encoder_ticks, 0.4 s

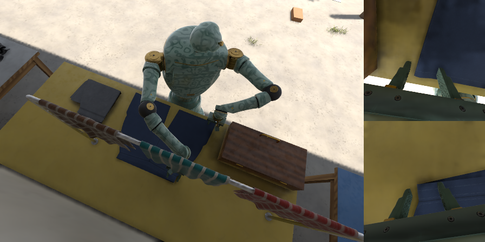R joints 104 15 -116 60 -133 73 -113, 733 -190 39, 50 -27 -82, -48 -88 0, 54. L joints 111 33 -114 121 109 -84 83, 418 120 28, 1 1 -100, -49 -87 -1, 55. Torso joints 232. Base. Camera 813 -212 1073, -39 10 -92, 12 99 6
3236,2213,731,2727,534,2880,759,54,3306,2419,756,3423,3292,1097,2990,55,232,0,0,2048

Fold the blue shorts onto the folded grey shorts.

3216,2203,730,2706,531,2865,764,54,3290,2419,751,3418,3271,1104,2989,55,232,0,0,2048
